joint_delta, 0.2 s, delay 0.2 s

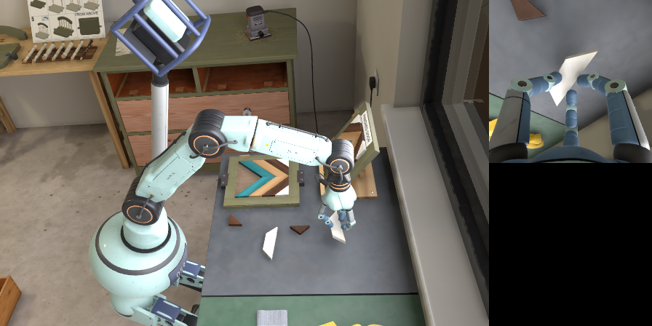R joints -10 23 72 -3 71 -13, 573 85 72, 0 -1 -100, 92 39 -1, 25, tips 0 -24 146, 15 11 145, -15 11 144. Torso joints 22. Base. Camera 768 -947 1226, -31 69 -65, 94 32 -11

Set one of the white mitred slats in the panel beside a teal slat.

R407378713472419509485t500505498i499497499m502496499
